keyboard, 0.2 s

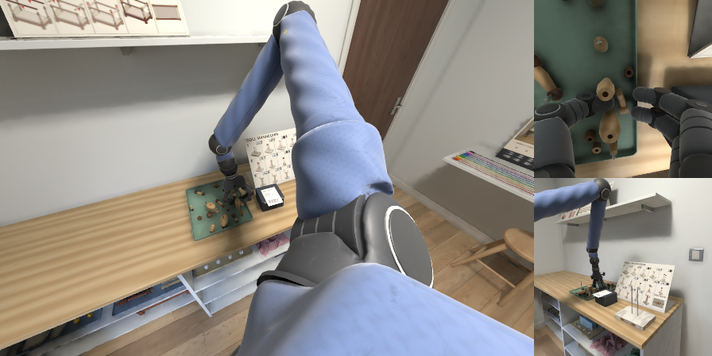R -140 701 640, 12 99 5, 94 -13 31, 24, tips 0 -24 159, 15 23 160, -15 23 160. Base. Head -56 40. Camera 723, 0 65 76, 100 0 0

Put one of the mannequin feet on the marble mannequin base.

> d1 f2 s1 e3 x1
